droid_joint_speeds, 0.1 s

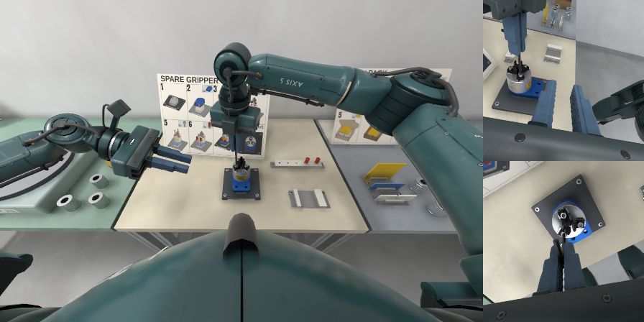R joints 92 11 -84 89 -88 97 -84, 442 16 1028, 0 0 -100, -32 -95 0, 4. L joints 53 75 -58 124 -42 50 -67, 351 131 1062, -2 -92 -39, -100 2 0, 20. Torso joints 415. Base. Head 0 48. Camera 108 0 1341, 67 0 -74, 0 -100 0

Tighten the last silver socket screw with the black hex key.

[-0.02, -0.03, 0.02, -0.01, -0.03, 0.01, -2.15, 1.00, 0.00, 0.00, 0.00, 0.00, 0.00, 0.00, 0.00, 0.82, 0.000, 0.000, 0.000, 0.00, 0.00, 0.00]
